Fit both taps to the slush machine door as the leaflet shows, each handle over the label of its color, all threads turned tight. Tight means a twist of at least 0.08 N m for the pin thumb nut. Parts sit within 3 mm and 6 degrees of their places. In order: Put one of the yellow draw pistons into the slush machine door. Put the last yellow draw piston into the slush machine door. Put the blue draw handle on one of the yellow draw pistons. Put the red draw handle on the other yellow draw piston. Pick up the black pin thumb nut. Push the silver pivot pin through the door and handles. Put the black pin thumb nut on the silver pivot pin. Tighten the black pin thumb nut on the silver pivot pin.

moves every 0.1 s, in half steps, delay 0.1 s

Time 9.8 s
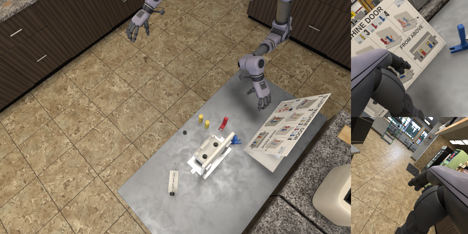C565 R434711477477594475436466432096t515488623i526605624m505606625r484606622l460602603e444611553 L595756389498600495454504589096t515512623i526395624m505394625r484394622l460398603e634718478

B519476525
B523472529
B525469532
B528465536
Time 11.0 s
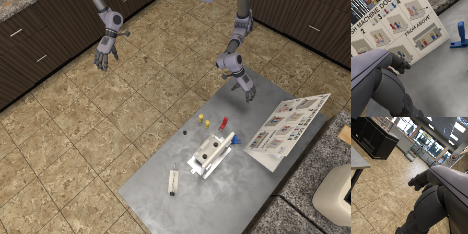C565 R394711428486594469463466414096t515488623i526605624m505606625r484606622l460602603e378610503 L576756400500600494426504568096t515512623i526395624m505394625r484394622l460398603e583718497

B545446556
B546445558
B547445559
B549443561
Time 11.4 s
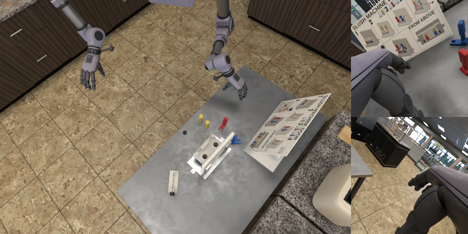C565 R381711399492594467478466409096t515488623i526605624m505606625r484606622l460602603e353610470 L565756402501600494416504554096t515512623i526395624m505394625r484394622l460398603e556718499

B548443560
B547445559
B547445559
B547444559
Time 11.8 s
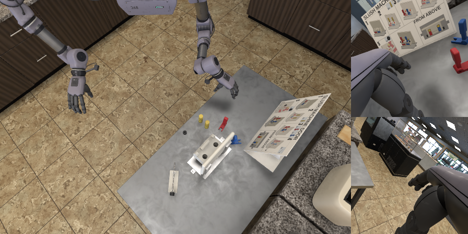C565 R374711366498594466495466406096t515488623i526605624m505606625r484606622l460602603e332610431 L554756403502600495407504538096t515512623i526395624m505394625r484394622l460398603e526718497

B546444558
B545447556
B545448556
B543449555
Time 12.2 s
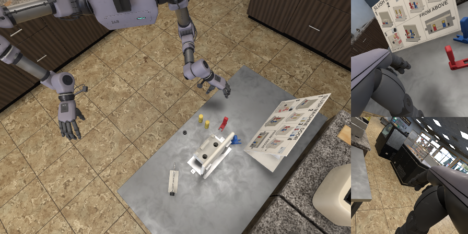C565 R372711334504594467512466407096t515488623i526605624m505606625r484606622l460602603e320610390 L542756402503600495402504521096t515512623i526395624m505394625r484394622l460398603e499718489

B540451551
B539452549
B537455547
B535458544
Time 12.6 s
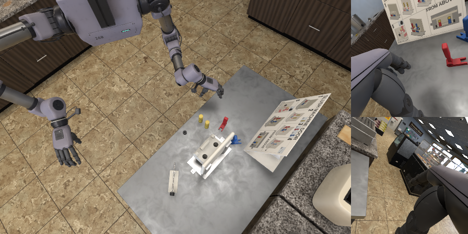C565 R375711305509594468527466410096t515488623i526605624m505606625r484606622l460602603e315610352 L533756399504600496400504505096t515512623i526395624m505394625r484394622l460398603e476718478

B532461541
B530464538
B527467535
B524469532
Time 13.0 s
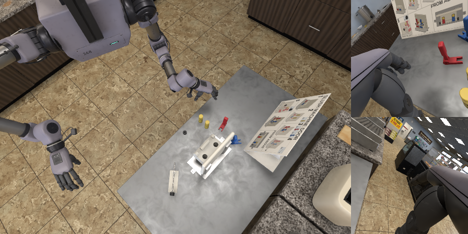C565 R382711279514594469539466414096t515488623i526605624m505606625r484606622l460602603e316610315 L525756395504600496401504490096t515512623i526395624m505394625r484394622l460398603e456718465

B521473528
B518477524
B516480520
B513484516
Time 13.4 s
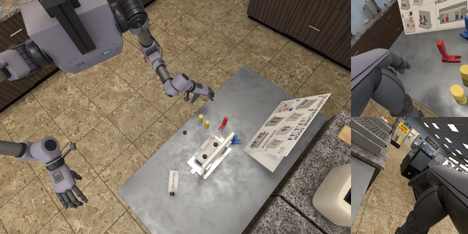C565 R388711267516594470545466418096t515488623i526605624m505606625r484606622l460602603e318611300 L521756393505600497402504483096t515512623i526395624m505394625r484394622l460398603e448718458

B509488512
B506492508
B503496504
hold
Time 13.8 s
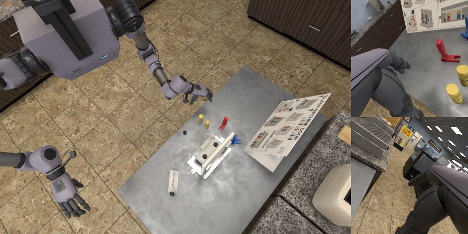C565 R390711260517594471549466419096t515488623i526605624m505606625r484606622l460602603e320611291 L519756392505600497402504479096t515512623i526395624m505394625r484394622l460398603e444718454

hold
hold
hold
hold
Lr500502500
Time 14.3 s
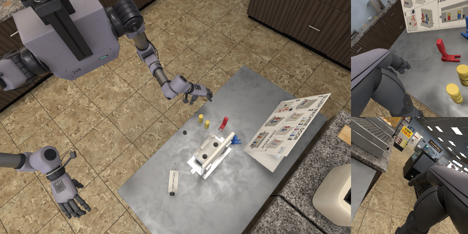C565 R391711260517594471549466420096t515488623i526605624m505606625r484606622l460602603e320611290 L519756392505600497402504479096t515512623i526395624m505394625r484394622l460398603e443718454

Lr502525500l502510504
Lr505555484l508539504
Lr505560458l513561483
Lr502540446l510552455
Lr500513463l505526456
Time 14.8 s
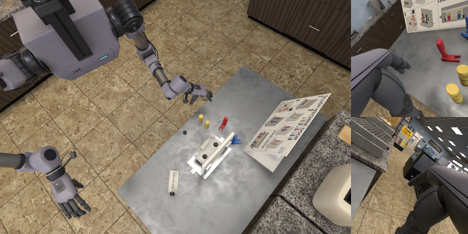C565 R391711260517594471549466420096t515488623i526605624m505606625r484606622l460602603e320611290 L519756392505600497402504479096t515512623i526395624m505394625r488446607l468436607e443718454

Lr500502483
Lr500500495l500500493
L500500498500502500500t500498501i500502501m500502500l500500496
L500500494502510498500t500495501i499505501m500506500
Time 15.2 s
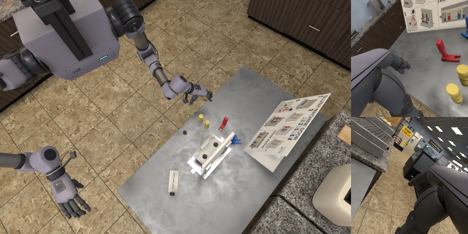C565 R391711260517594471549466420096t515488623i526605624m505606625r484606622l460602603e320611290 L519756392505600497402504479096t515512623i526395624m505394625r489460568l473463563e443718454

L502500488504520494500t500492501i499508501m500509500
L502500480506532492500t500490501i499510500m500510500
L502498474508544490500t500489500i499510500m500511500
L502496472510556486500t500489500i499510500m500511500
